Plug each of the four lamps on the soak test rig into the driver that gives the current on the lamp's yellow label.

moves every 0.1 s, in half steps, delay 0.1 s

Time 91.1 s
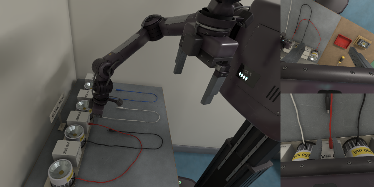C538 R470664403485599500501500400026e527556451 L536558336500600500536500407110e586467275

R558492589
R558502592
R558506589
R559512586
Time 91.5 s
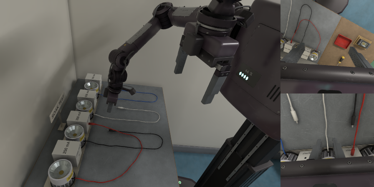C538 R481663420485599500500500400026e535548460 L537558336500600500536500407110e586467275

R558516580
R549516564
R536514544
R519508522
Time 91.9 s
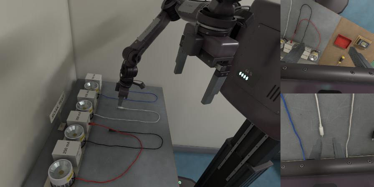C538 R493667438485599500501500400026e544540466 L537558336500600500536500407110e586467275

R506500506501500502500
R502498499
hold
hold
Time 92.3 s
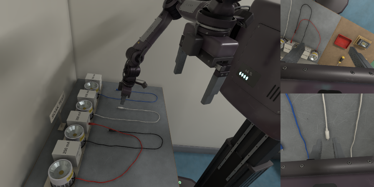C538 R494667440484599500501500400026e545539466 L536558336500600500536500407110e586467275

hold
R502512499
R497528499
R496542497
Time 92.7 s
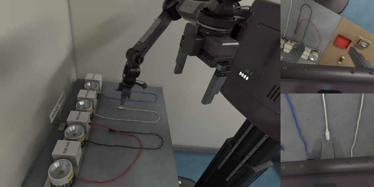C538 R495670440484599500501500400026e544540466 L537558336500600500536500407110e586467275

R495546498
R496538497500500500500
R497526499
R500514500
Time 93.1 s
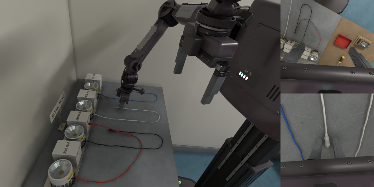C538 R493679440485599500501500400026e540548463 L536558336500600500536500407110e586467275

hold
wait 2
R503498498500500500474
hold
hold
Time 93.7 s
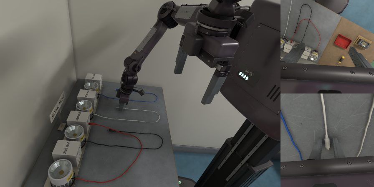C538 R493680440484599500501500400025e540549463 L536558336500600500536500407110e586467275

R502498499
hold
hold
R501494497
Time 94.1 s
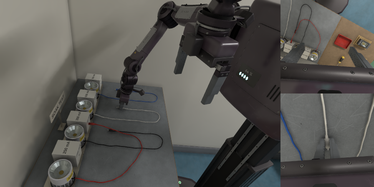C538 R493680440485599500501500400010e540549463 L537558336500600500536500407110e586467275

R500474491
R497450483
R494432464
R493428442
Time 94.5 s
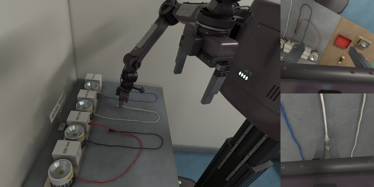C538 R492673437484599500501500400010e541546464 L536558336500600500536500407110e586467275

R488446417
R486470400
R486488391
R487496390e454544462
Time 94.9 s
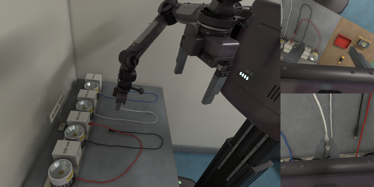C538 R489663415485599500501500400010e537548461 L537558336500600500536500407110e586467275

R487500390e447540454
R487498390e448542447
R490498391
R487498390
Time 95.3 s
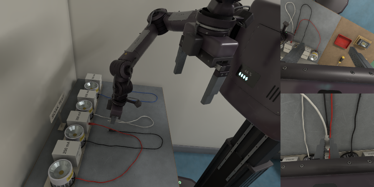C538 R486663394484599500501500400010e529555453 L536558336500600500536500407110e586467275

R487498390
R487498390
R482502393498500501500
R476510399
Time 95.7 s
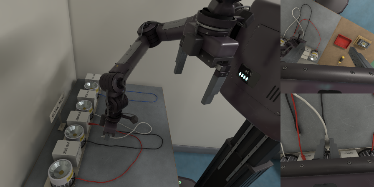C538 R482664367485599500501500400010e517567432 L536558336500600500536500407110e586467275

R456524417
R439536440e477518412
R440528467e481506433
R451512486
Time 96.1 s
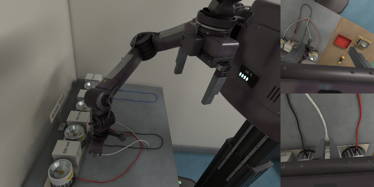C538 R470670354485599500501500400010e512571415 L536558336500600500536500407110e586467276

R474502498
R494498501
hold
hold
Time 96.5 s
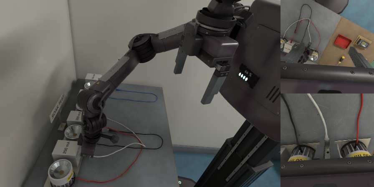C538 R466671353484599499501499400010e512571413 L537558336500600500536500407110e586467276

R496498500
R488500500502500499500
R484498500
R484498500
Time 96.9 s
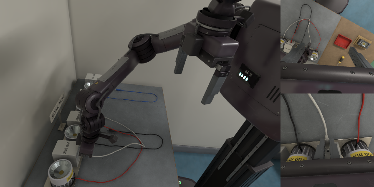C538 R463671353485599500501500400010e511570411 L536558336500600500536500407110e586467276

R479498500
R475498500
R477500499
R481500499499500503500
